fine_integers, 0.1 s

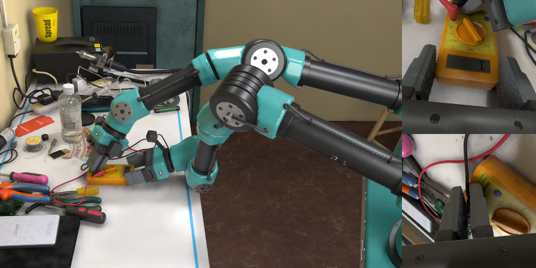R 878 23 796, 38 42 -82, -50 -66 -57, 8. L 781 -7 780, 90 29 -32, 30 -95 0, 69. Camera 305 1140 1636, 21 -84 -51, -96 -27 5
87774,2304,79568,-24280,8381,-3106,761,78130,-698,78012,-23914,-3670,-17092,6870

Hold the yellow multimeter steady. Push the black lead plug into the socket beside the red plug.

87763,2295,79630,-24281,8375,-3091,44,78164,-649,77996,-23920,-3695,-17081,5579
